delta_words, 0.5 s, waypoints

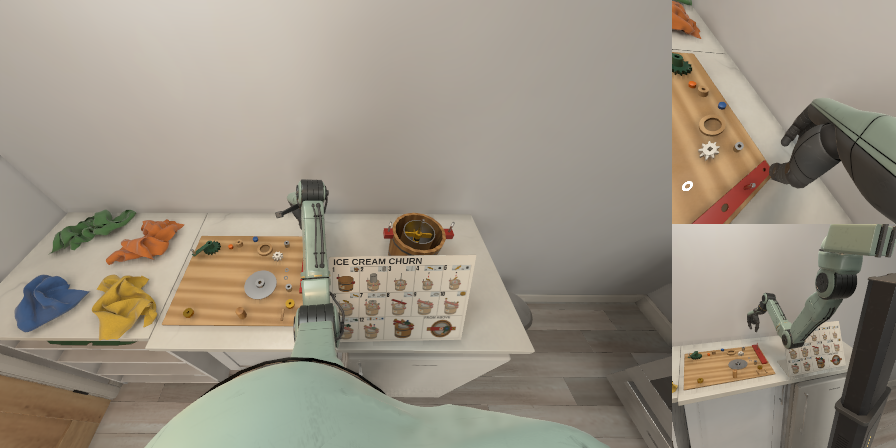R -132 699 632, 1 100 0, -40 0 92, 20, tips 20 29 149, 20 84 150, 8 52 89, -13 48 80. Base. Head -25 49. Camera 872, 0 75 66, 100 0 0

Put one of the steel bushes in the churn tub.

R left 68 down 81 away 5 cw 4 open 1t500500500i500501500m500500500r500500500 B500500500 E500500
